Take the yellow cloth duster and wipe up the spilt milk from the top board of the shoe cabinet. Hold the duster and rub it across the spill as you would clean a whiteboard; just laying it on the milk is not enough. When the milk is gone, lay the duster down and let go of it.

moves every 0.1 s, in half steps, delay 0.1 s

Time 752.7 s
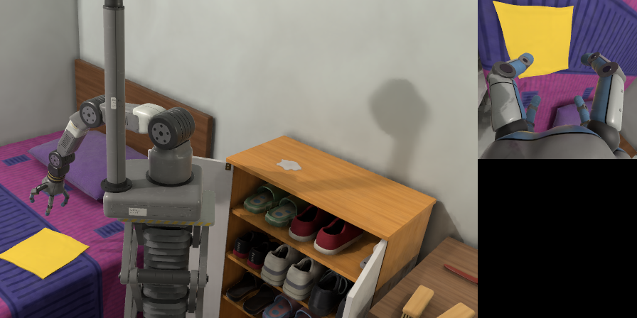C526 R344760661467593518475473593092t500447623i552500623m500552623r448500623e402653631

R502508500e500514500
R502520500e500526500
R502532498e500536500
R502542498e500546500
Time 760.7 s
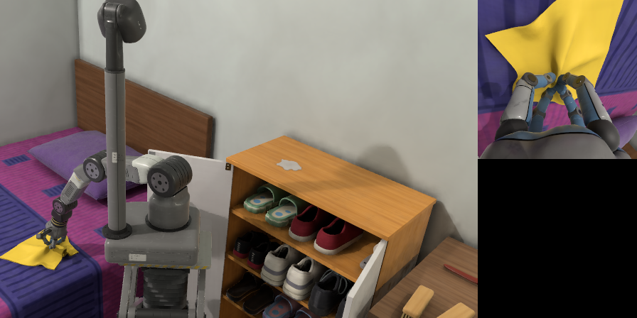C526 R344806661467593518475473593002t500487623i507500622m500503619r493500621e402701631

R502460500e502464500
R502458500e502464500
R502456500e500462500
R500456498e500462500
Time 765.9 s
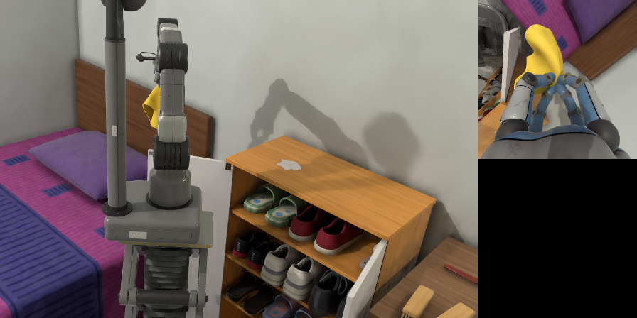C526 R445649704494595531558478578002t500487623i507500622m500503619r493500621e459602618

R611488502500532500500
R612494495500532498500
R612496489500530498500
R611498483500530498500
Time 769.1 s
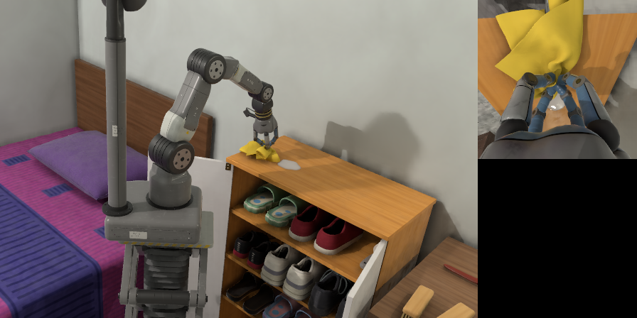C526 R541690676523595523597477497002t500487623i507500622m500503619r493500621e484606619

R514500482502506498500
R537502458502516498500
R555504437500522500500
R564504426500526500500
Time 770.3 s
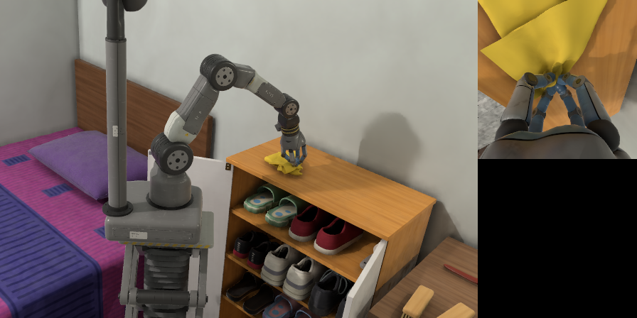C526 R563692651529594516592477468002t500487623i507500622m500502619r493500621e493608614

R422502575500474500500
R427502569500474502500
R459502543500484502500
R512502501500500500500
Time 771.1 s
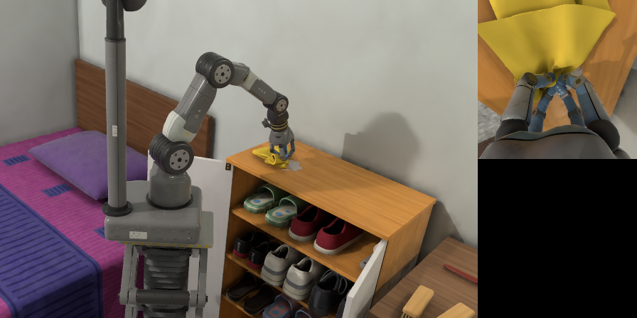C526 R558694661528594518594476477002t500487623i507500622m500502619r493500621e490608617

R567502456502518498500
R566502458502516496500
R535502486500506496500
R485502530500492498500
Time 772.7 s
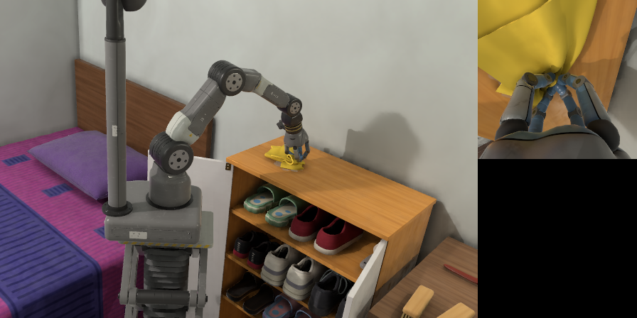C526 R572696664532593519593474473002t500487623i507500622m500502619r493500621e499614621

R536502478500508498500
R484504518500494498500
R441504551498482500500
R421502565498478502500
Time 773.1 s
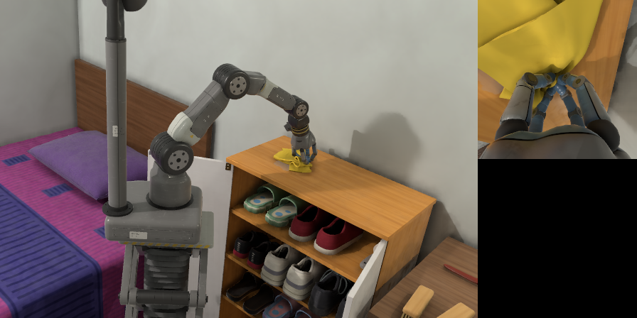C526 R574696664533593519592473472002t500487623i507500622m500502619r493500621e502616621

R417504568498478502500
R421504565500478502500
hold
R512504485500504502500
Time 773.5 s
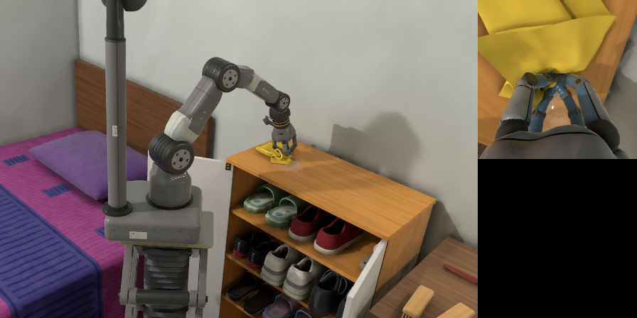C526 R558696678528593523596474487002t500487623i507500622m500502619r493500621e495613625

R554504446500518500500
R572504427502522500500
R576504423502522500500
R580504421500524498500
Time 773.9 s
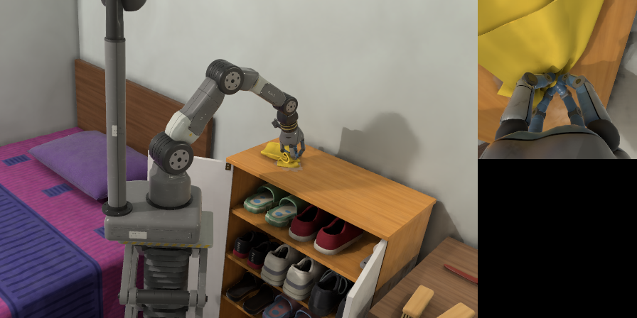C526 R568696668531593520594474476002t500487623i507500622m500502619r493500621e498614623

R578504423500524498500
R578504423500522498500
R578504423500522496500
R578504423500522496500
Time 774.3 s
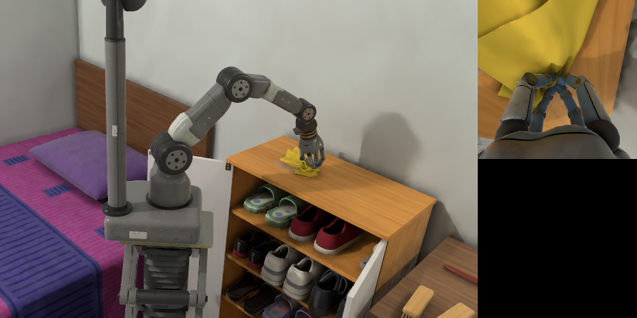C526 R584696653534593515588474462002t500487623i507500622m500502619r493500621e505618618

R578504423502520496500
R578506421502520496500
R568506428501518494500
R554504442499514494500
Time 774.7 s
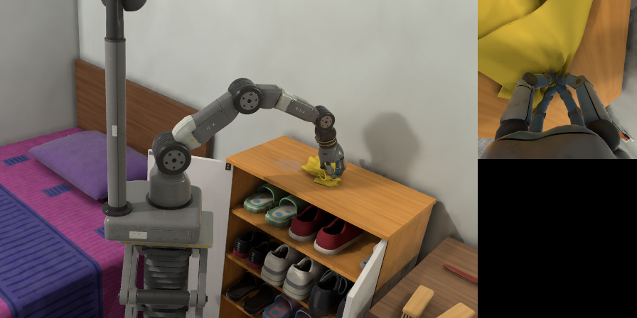C526 R600696638539592511581472449002t500487623i507500622m500503619r493500621e514624614

R536504462500508496500
hold
hold
R503504494
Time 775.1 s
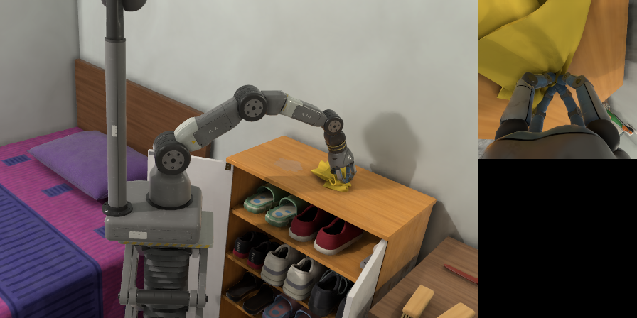C526 R606696632541591510579471446002t500487623i507500622m500503619r493500621e518629611

hold
R502498498t500523484i472500476m500478480r526500478
R503494494t500506494i492500492m500497495r507500493
R503494492t500486500i518500501m500523504r481500502
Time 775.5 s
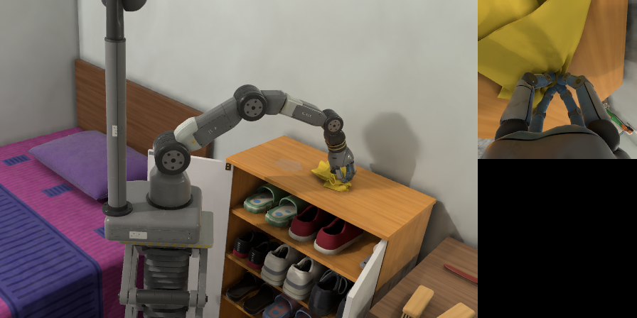C526 R606696632541591510579470446002t500487623i507500622m500503619r493500621e518628611

R503492494t500478501i528500502m500531505r472500503
R500488496t500477501i530500502m500531505r469500503
R498488496t500482500i518500501m500518501r473500501
R496484496t500488499i506500500m500507500r478500500
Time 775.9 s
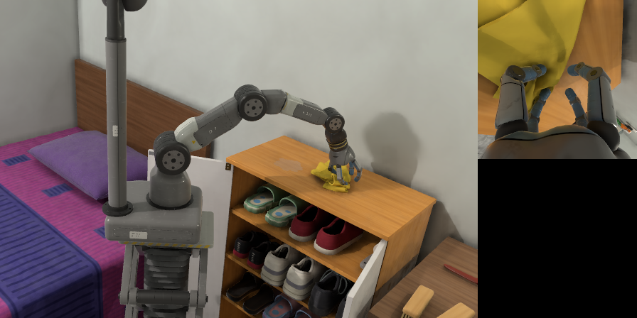C526 R606694632541591509578470445052t500466623i533500623m500531623r471500622e517628611

R494476497r484500500
R490464497t500504500i493500499m500492499r506500500
R485454496t500518497i480500494m500479493r527500494
R477442495t500528493i468500486m500467485r541500486
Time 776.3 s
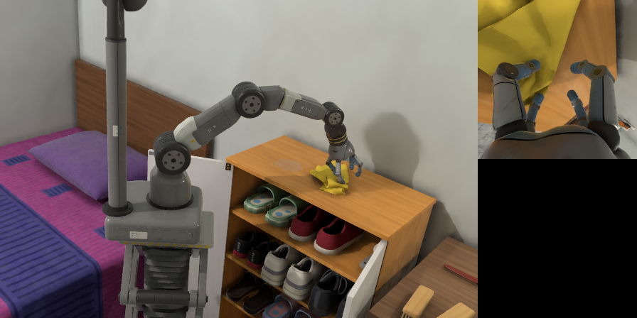C526 R605688631541591509578470445056t500461622i532500622m500531623r461500622e516626611

R469430491t500500501i507500501m500508501r498500501
R459424491m500519506
R446422488r480500507
R438428487i509500502
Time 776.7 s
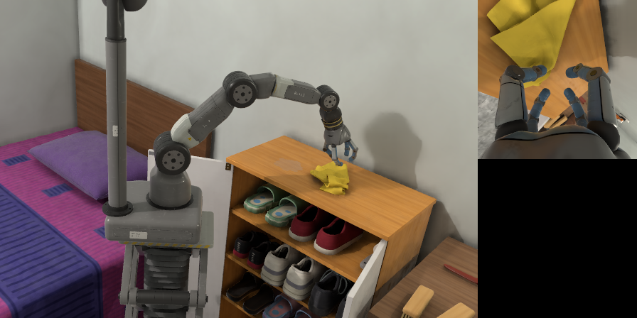C526 R598674629541590510578470445048t500468622i530500622m500529622r470500622e509618609

R434436485
R438448487
R451462489
R469476493
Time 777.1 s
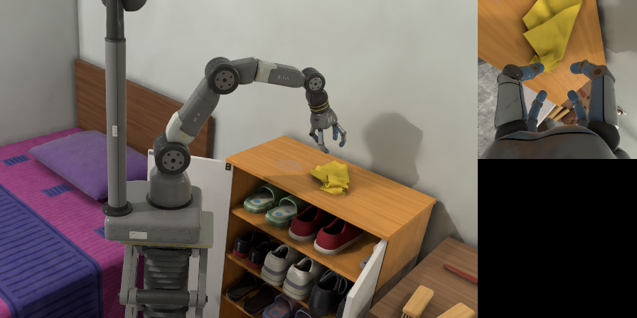C526 R585661626542590510578470445056t500465623i535500623m500534623r465500623e495608606

R487490495
R498498498
hold
hold
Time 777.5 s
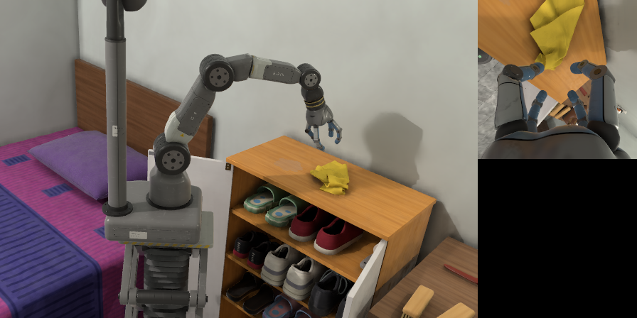C526 R582659626541591509578470445056t500465623i535500623m500535623r465500623e491606605

hold
hold
hold
hold
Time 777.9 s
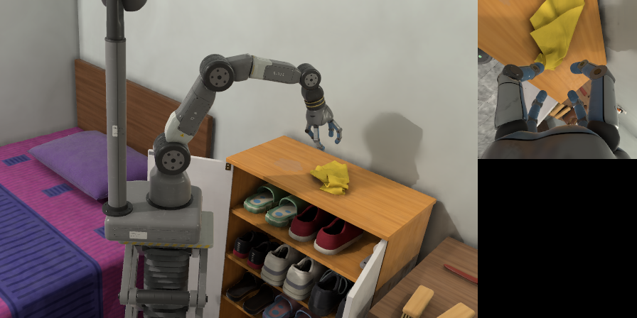C526 R582659626541591509578470445056t500465623i535500623m500535623r465500623e492606605

hold
hold
hold
hold
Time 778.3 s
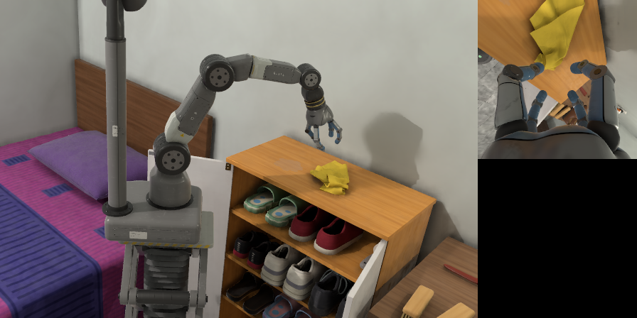C526 R582659626541591509578470445056t500465623i535500623m500535623r465500623e492606605

hold
hold
hold
hold
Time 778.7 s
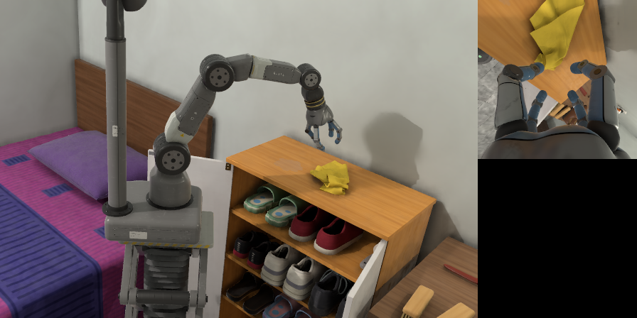C526 R582659626541591509578470445056t500465623i535500623m500535623r465500623e492606605

done
